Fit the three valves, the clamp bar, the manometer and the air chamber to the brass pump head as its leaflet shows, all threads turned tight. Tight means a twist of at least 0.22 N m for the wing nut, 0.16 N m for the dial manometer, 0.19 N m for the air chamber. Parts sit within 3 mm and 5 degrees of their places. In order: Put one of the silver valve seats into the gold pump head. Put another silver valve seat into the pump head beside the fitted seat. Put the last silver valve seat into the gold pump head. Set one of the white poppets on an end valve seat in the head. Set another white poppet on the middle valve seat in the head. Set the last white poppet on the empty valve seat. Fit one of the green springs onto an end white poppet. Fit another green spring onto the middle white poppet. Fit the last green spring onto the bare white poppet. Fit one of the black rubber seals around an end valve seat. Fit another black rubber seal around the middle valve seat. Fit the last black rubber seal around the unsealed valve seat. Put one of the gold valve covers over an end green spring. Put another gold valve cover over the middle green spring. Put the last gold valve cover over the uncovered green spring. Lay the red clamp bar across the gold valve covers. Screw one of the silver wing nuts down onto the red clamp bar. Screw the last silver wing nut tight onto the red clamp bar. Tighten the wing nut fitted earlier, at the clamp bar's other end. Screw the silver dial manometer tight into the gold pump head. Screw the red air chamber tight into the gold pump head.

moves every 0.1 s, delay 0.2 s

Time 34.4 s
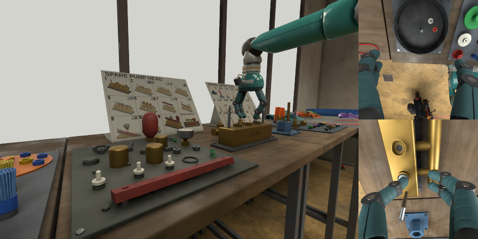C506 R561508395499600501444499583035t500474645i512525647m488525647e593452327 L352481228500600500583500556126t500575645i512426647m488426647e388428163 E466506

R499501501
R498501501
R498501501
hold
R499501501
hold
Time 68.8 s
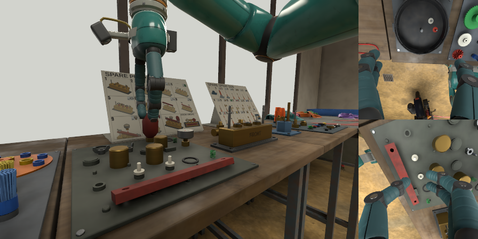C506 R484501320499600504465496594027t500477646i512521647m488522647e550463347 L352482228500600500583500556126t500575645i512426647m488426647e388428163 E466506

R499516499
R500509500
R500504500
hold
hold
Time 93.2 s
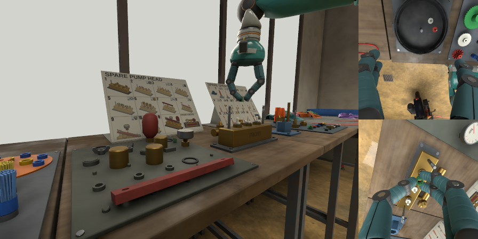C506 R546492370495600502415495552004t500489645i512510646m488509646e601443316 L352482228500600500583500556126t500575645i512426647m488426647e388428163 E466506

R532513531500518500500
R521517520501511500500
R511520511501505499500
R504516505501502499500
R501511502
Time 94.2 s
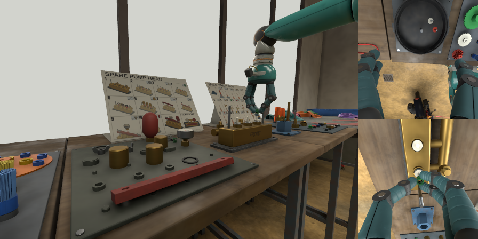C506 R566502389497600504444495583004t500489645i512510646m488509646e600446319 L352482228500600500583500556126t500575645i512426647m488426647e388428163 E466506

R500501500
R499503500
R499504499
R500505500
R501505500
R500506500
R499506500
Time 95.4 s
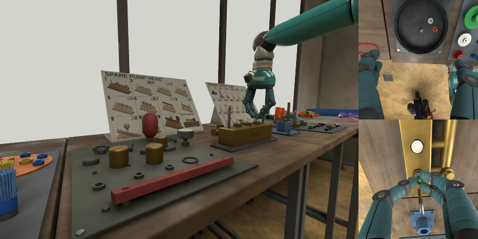C506 R566507389497600504444495583004t500489645i512510646m488509646e600446319 L352482228500600500583500556126t500575645i512426647m488426647e388428163 E466506

hold
hold
Rt500502500i500499500m500499500
Rt500501500i500499500m500499500
Rt500498500i500502500m500502500
Rt500497500i500503500m500503500
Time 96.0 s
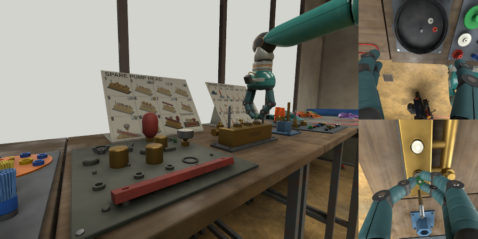C506 R566507389497600504444495583004t500489645i512511646m488509646e600446319 L352482228500600500583500556126t500575645i512426647m488426647e388428163 E466506

Rt500496500i500504500m500504500
Rt500496500i500504500m500504500
Ri500502500m500504500
Ri500501500
hold
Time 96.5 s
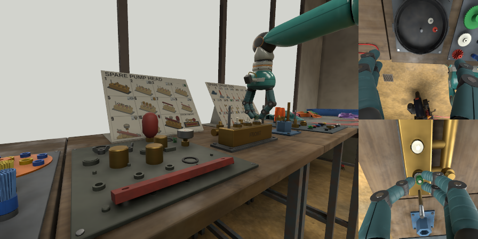C506 R566507389497600504444495583010t500486646i512514647m488513647e600446319 L352482228500600500583500556126t500575645i512426647m488426647e388428163 E466506

Rt500499500
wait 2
R500493500
R498487500500498500500
R489487498500494500500
R477491496500489500500
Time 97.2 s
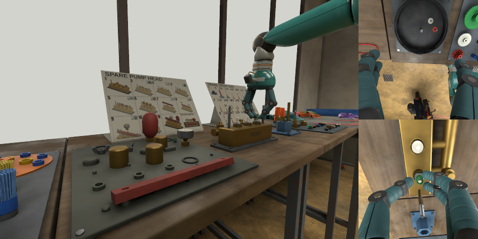C506 R566506389497600504444495583016t500483646i512515647m488516647e600446319 L352482228500600500583500556126t500575645i512426647m488426647e388428163 E466506

R464494494500482500500
R453497492500474500500t500496500i500504500m500504500
R444499491500466500500t500494500i500507500m500506500
R438500490500460499500i500506500e476519526
R437501490500456499500e469517528
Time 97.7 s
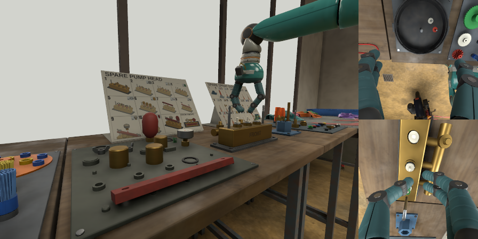C506 R554501387496600504428495569016t500483646i512515647m488516647e596450323 L352481228500600500583500556126t500575645i512426647m488426647e388428163 E466506

R438503490500456500500
R438506490499456500500
R437507490500457500500
R442511490500463500500
R450514491500471500500
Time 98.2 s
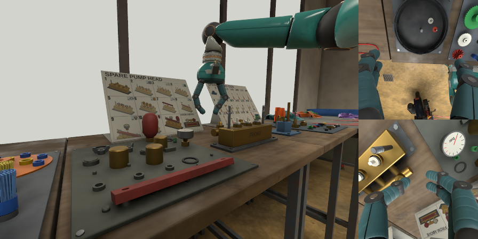C506 R518503381496600500401496491027t500477646i512521647m488522647e580460338 L352482228500600500583500556126t500575645i512426647m488426647e388428163 E466506

R463518494500480500500
R476520496500487501500
R489518498
R497513499
R500507500500500500500
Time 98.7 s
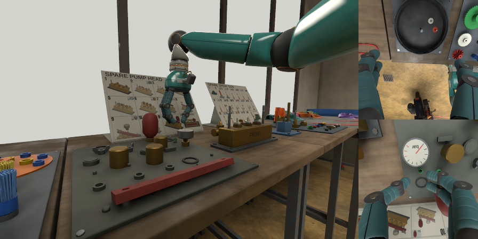C506 R495510377497600498416496446028t500477646i512521647m488522647e562468345 L352482228500600500583500556126t500575645i512426647m488426647e388428163 E466506

hold
hold
hold
R501504500t500502500i500499500m500499500
R501509501t500504499i500498499m500497499e501500500
R501515501t500504500i500496500m500496500e501503500
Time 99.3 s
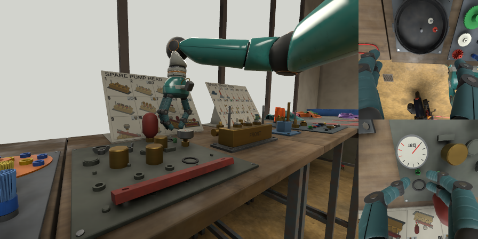C506 R493514377496600498417495444028t500477646i512521647m488522647e562470345 L352482228500600500583500556126t500575645i512426647m488426647e388428163 E466506

R501517501t500503499i500498499m500498499e501506500
R500517500i500498500m500498500e503505499
R500514500t500501500i500499500m500499500
R500510500t500502500i500499500m500498500
R500507500m500499500
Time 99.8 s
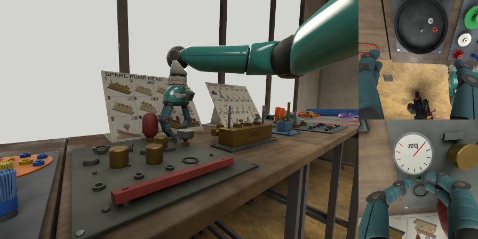C506 R494522377496600498417495444020t500481645i512519646m488519646e562472345 L352482228500600500583500556126t500575645i512426647m488426647e388428163 E466506

Rt500501500
Rt500501500i500498500m500499500
Rt500504500i500496500m500496500
hold
Rt500504500i500496500m500496500
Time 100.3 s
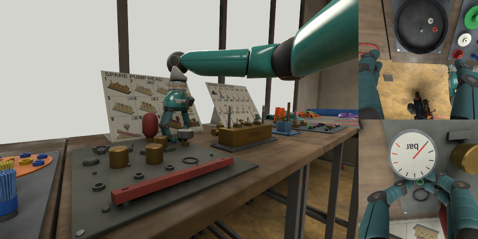C506 R494525377496600498417495444017t500483645i512518646m488517646e563473345 L352482228500600500583500556126t500575645i512426647m488426647e388428163 E466506

Rt500504500i500496500m500496500
Rt500504500i500496500m500496500
Rt500504500i500496500m500496500
Rt500499500i500496500m500496500
Ri500495500m500501500
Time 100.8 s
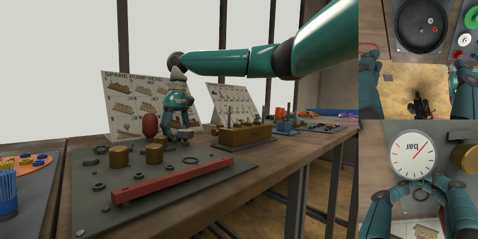C506 R494525377496600498417495444006t500489645i512512646m488512646e563473345 L352482228500600500583500556126t500575645i512426647m488426647e388428163 E466506

Ri500495500
Ri500495500
Rt500502499i500499499m500498499
Rt500503499i500499499m500496499
hold
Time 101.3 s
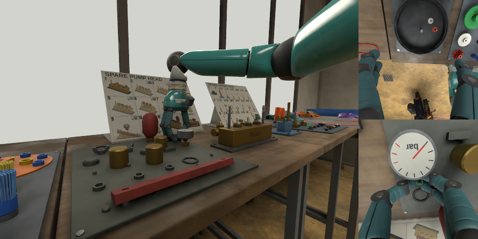C506 R494525377496600498417495444006t500487645i512508647m488512647e563473345 L352482228500600500583500556126t500575645i512426647m488426647e388428163 E466506

hold
R500493500
R500484500
R500474501500502500500
R503467501500505500500
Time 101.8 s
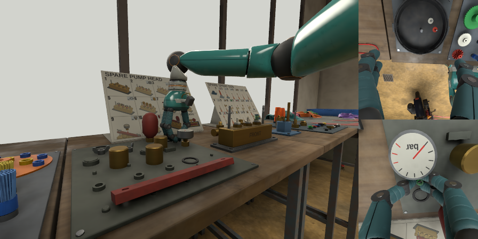C506 R494524377496600498417495444004t500488645i512507646m488510646e563472345 L352482228500600500583500556126t500575645i512426647m488426647e388428163 E466506

R509463501500513500500
R518463501500520500500
R530467502500528500500
R541472502500535500500
R549480502499539500500
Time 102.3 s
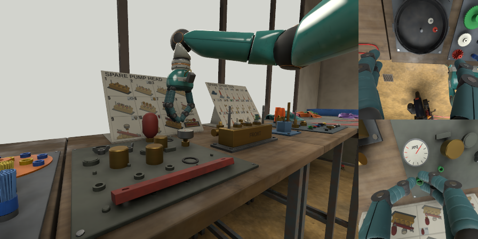C506 R498507378496600499409495459004t500488645i512507646m488510646e565466344 L352482228500600500583500556126t500575645i512426647m488426647e388428163 E466506

R552486503499541500500
R554491503500542500500
R554494503500541500500
R555497503500540500500
R555500504499538500500
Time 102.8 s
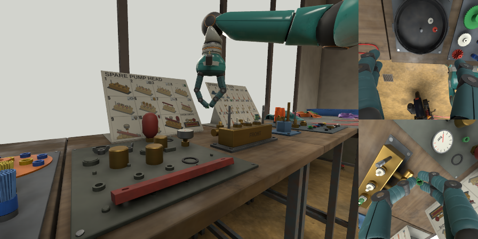C506 R523496379495600502404495529004t500488645i512507646m488510646e584457335 L352482228500600500583500556126t500575645i512426647m488426647e388428163 E466506

R549502503499531500500
R540505502500523500500
R527509501500513500500
R516513501500506500500
R507513501
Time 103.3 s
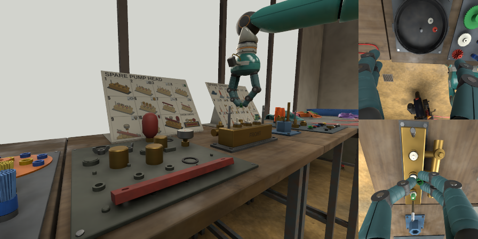C506 R550497380496600503439495579004t500488645i512507646m488510646e598447320 L352482228500600500583500556126t500575645i512426647m488426647e388428163 E466506

R502510501
R500506500500500499500
hold
hold
hold
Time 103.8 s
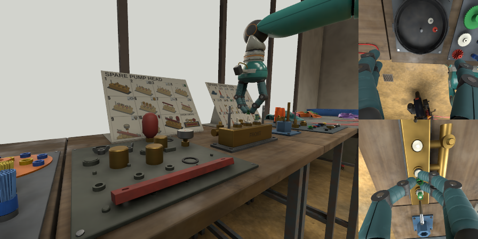C506 R554502381497600504444495583004t500488645i512507646m488510646e600445318 L352482228500600500583500556126t500575645i512426647m488426647e388428163 E466506

hold
R500501500
R500503500
R500504500
R500505500
R500505500
R500505500
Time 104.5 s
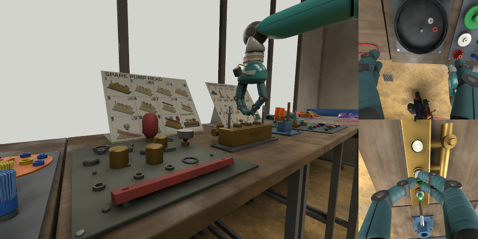C506 R554503381497600504444495583004t500488645i512507646m488510646e600445318 L352482228500600500583500556126t500575645i512426647m488426647e388428163 E466506

R500505501
R499505501
R499505501
R500504500
hold
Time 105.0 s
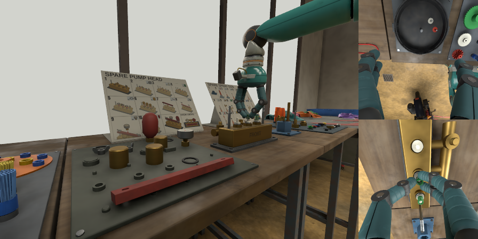C506 R554506381497600504444495583004t500488645i512507646m488510646e600446318 L352482228500600500583500556126t500575645i512426647m488426647e388428163 E466506

hold
hold
Ri500500499m500499500
Rt500499500i500503500m500501500
Rt500496500i500507500m500504500
Rt500495501i500508501m500505500
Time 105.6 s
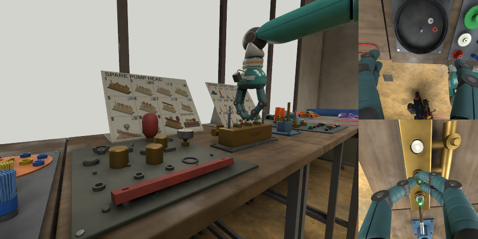C506 R554507381497600504444495583004t500488645i512507646m488510646e600446318 L352482228500600500583500556126t500575645i512426647m488426647e388428163 E466506

Ri500507500m500505500
Rt500498500i500504500m500503500
Ri500501500
hold
hold
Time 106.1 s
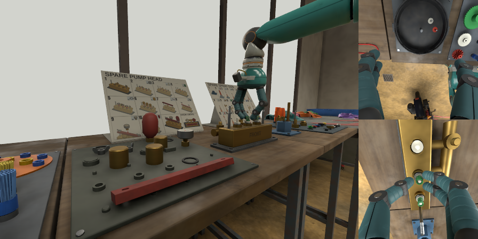C506 R554507381497600504444495583015t500484646i512516646m488516646e600446318 L352482228500600500583500556126t500575645i512426647m488426647e388428163 E466506

R500493500
R498487500500498500500
R489487498500495500500
R477491497500490500500
R465494496500483500500
R454497494500476500500t500495500i500505500m500504500
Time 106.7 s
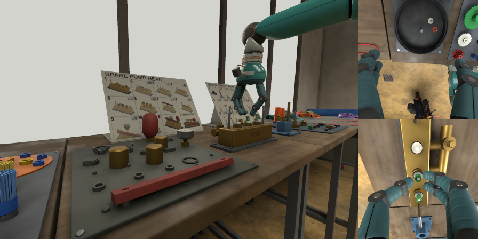C506 R552503381497600504441495581016t500483645i512516647m488516646e599446319 L352482228500600500583500556126t500575645i512426647m488426647e388428163 E466506

R444499493500468500500t500494500i500506500m500506500e474518528
R438500492500461500500e466518531
R436501492500458500500e460519531
R437504492500458500500e456521529
R436506492500458500500
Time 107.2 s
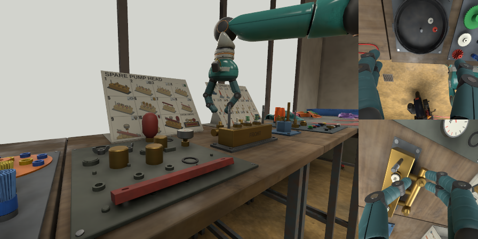C506 R526501378496600502409495542025t500478645i512520647m488520646e588455332 L352482228500600500583500556126t500575645i512426647m488426647e388428163 E466506

R436508492500459500500
R441511492500465500500
R451515493500472500500
R466519496500481500500
R478520498501489501500
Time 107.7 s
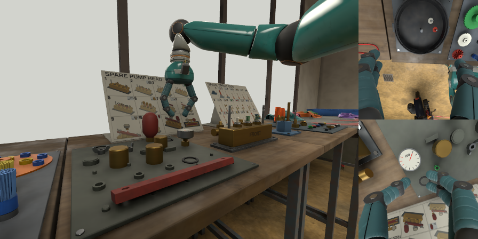C506 R493504373496600499405496470027t500478645i512522647m488522647e562465345 L352482228500600500583500556126t500575645i512426647m488426647e388428163 E466506

R490517499501495501500
R497513499
hold
R500502500
hold
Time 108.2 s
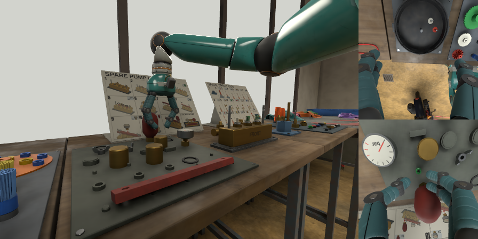C506 R482513372496600499413496451027t500478645i512522647m488522647e553470347 L352481228500600500583500556126t500575645i512426647m488426647e388428163 E466506

hold
R500505500t500504500i500496500m500496500
R500510500i500495500m500495500
R500515500t500504500i500495500
R501517501i500498499m500498499
R501516501t500503499i500498499m500498499e501502500
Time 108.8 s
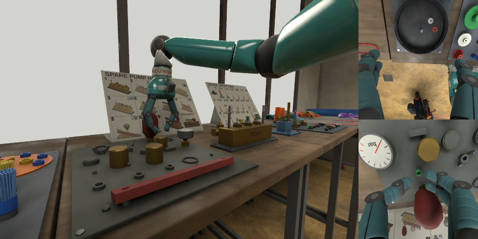C506 R482516372496600499413496451022t500480645i512519647m488519647e553471347 L352481228500600500583500556126t500575645i512426647m488426647e388428163 E466506

R500514500t500501500i500499500m500499500e500503500
R500510500t500502499i500498500m500499500e500503500
R500507499t500501500m500499500
R500502500
hold
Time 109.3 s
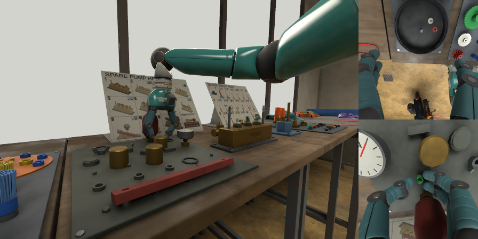C506 R482524372496600499413496451017t500483645i512516646m488517646e554474346 L352482228500600500583500556126t500575645i512426647m488426647e388428163 E466506

Rt500501500m500499500
R500500500t500503501i500496501m500497501
Rt500503501
Rt500504501m500496501
Rt500505500i500494500m500495500
Rt500505500i500494500m500494500
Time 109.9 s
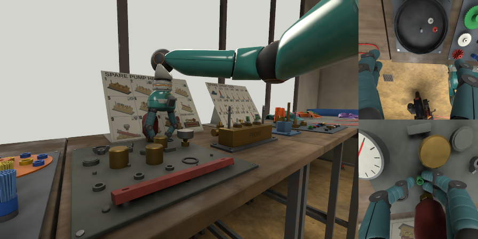C506 R482525372496600499413496451012t500485645i512514647m488515646e554474346 L352482228500600500583500556126t500575645i512426647m488426647e388428163 E466506

Rt500506500i500494500m500494500
Rt500502499i500498499m500498499
Rt500503498i500498498m500498498
Rm500498498
hold
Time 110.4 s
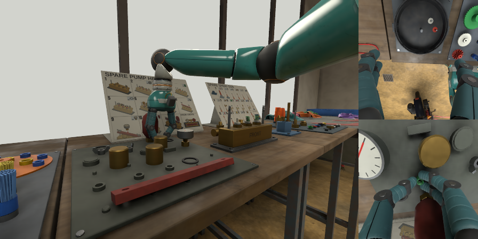C506 R482525372496600499413496451003t500489647i512508648m488510648e554474346 L352482228500600500583500556126t500575645i512426647m488426647e388428163 E466506

hold
R500493500
R500484500
R500471500
R500462500500501500500
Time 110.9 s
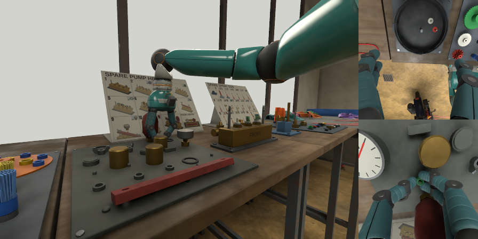C506 R482524372496600499413496451003t500489646i512509647m488511647e554474346 L352482228500600500583500556126t500575645i512426647m488426647e388428163 E466506

R503454500500506500500
R508452500499512500500
R518457501499519500500e511477497
R529464501500525500500e523473494 Le501499500
R543473501500533499500e537476489
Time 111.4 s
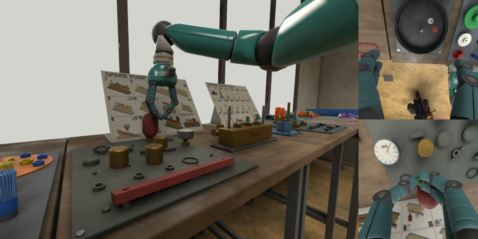C506 R484503372495600499409495459003t500489646i512509647m488511647e553466347 L352482228500600500583500556126t500575645i512426647m488426647e388428163 E466506

R554482500499539500500
R560489501499542500500
R563496501500543500500
R564502501500543500500
R563505500499541500500
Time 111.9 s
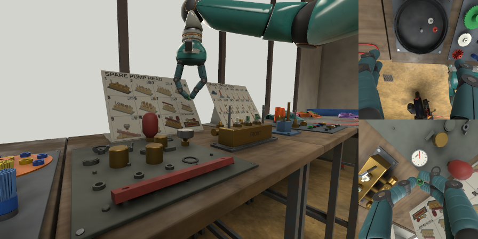C506 R508490372495600501402495520003t500489646i512509647m488511647e574455340 L352481228500600500583500556126t500575645i512426647m488426647e389428163 E466506

R556510500499535500500
R546516501500527500500
R530521501500517500500
R516523500500509499500
R506518500
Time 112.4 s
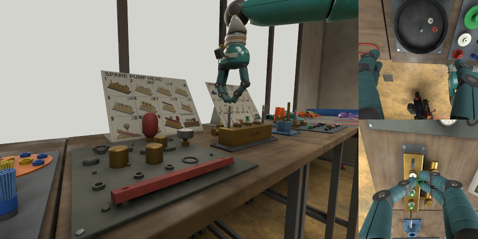C506 R538494373496600503437495578003t500489646i512509647m488511647e596448323 L352481228500600500583500556126t500575645i512426647m488426647e389428163 E466506

R502512500500501500500
R500506500
hold
hold
hold
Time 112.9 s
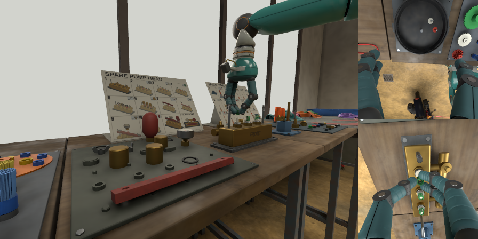C506 R543502373497600504444495583003t500489646i512509647m488511647e599447319 L352481228500600500583500556126t500575645i512426647m488426647e389428163 E466506

hold
R500501500
R500503500
R500504500
R500505500
R500505500
R500506500
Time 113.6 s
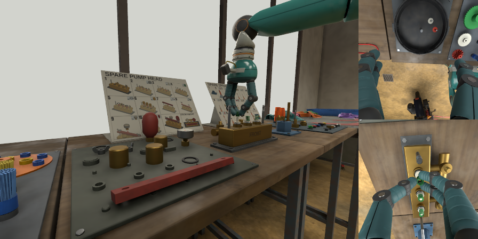C506 R543503373497600504444495583003t500489646i512509647m488511647e599447319 L352481228500600500583500556126t500575645i512426647m488426647e389428163 E466506

R500505501
R500505501
R500505500
R500504500
hold
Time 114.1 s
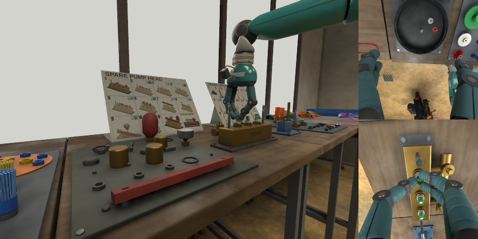C506 R543506373497600503444495583003t500489646i512509647m488511647e599447320 L352481228500600500583500556126t500575645i512426647m488426647e389428163 E466506

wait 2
Rt500502499i500499499m500498499
Rt500499500i500502500m500501500
Rt500495500i500506500m500504500
Rt500494500i500506500m500505500
Ri500506500m500505500
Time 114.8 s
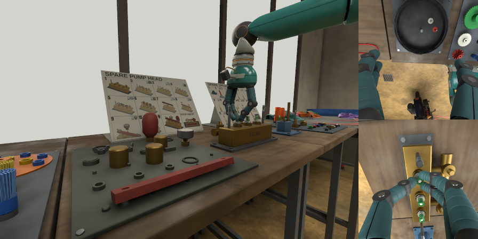C506 R543507373497600504444495583004t500489646i512509646m488511647e599447320 L352481228500600500583500556126t500575645i512426647m488426647e389428163 E466506

Ri500503500m500503500
Rm500501500
hold
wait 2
R500495500
R500491500
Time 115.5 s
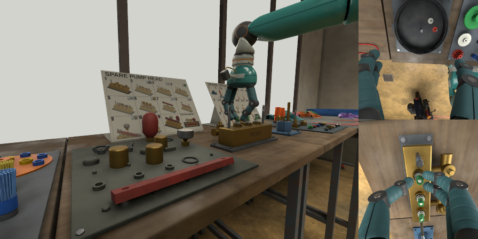C506 R543507373497600504444495583016t500483646i512516647m488516647e599447320 L352481228500600500583500556126t500575645i512426647m488426647e389428163 E466506

R500493500
hold
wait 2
Rt500492503i500508503m500508503
Rt500477505i500527505m500526505
Rt500454503i500544503m500545503
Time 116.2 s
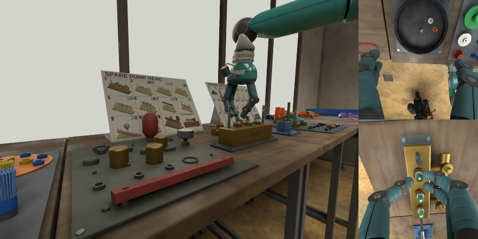C506 R543504373497600504444495583016t500483646i512516647m488516647e599447319 L352481228500600500583500556126t500575645i512426647m488426647e389428163 E466506

Rt500450498i500545499m500547499
Rt500465496i500533496m500536495
Rt500481495i500521495
Rt500492497
Rt500495498
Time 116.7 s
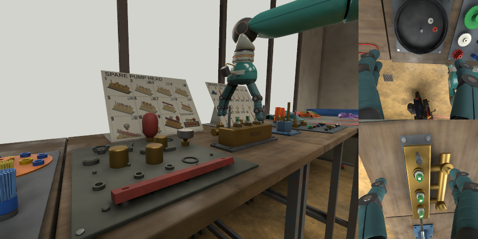C506 R543504373497600504444495583121t500430648i512566649m488569649e599447319 L352481228500600500583500556126t500575645i512426647m488426647e389428163 E466506

R500499500t500503499i500497499m500497499
R499494500t500512500i500489500m500489500
R496489500500499500500i500488500m500490499
R488491499500498500500t500511499i500489499m500490499
R478495497500496500500t500507499i500489499m500490499
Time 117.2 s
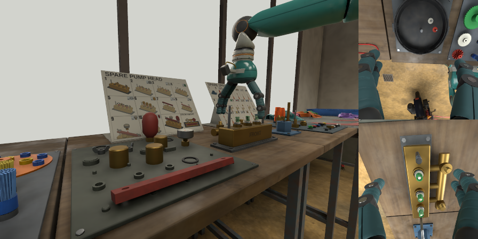C506 R543503373497600504444495583122t500429646i512569647m488569647e599447320 L352481228500600500583500556126t500575645i512426647m488426647e389428163 E466506

R465498495500492500500t500506500i500489500m500489500
R453499494500489499500t500505500i500488500m500488500
R444501494499485499500t500506500i500487497m500488499e465518532
R437501493499482500500t500507500i500488494m500488495e456517533
R433501492500479500500t500508500i500487487m500488489e450517531
